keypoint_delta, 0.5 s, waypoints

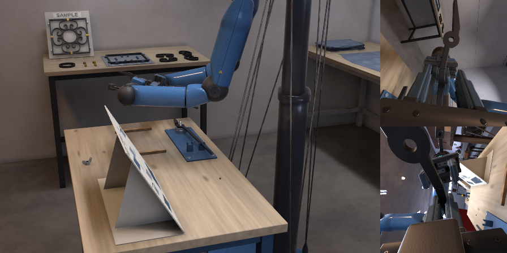R -159 543 1968, -14 -16 -98, -30 95 -11, 12. L -201 527 1943, 13 12 98, 36 -93 7, 42. Base. Camera 747, 0 34 94, 100 0 0

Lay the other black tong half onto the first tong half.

R500499499497511500504489502 L503503515496512500505490502 B500500500
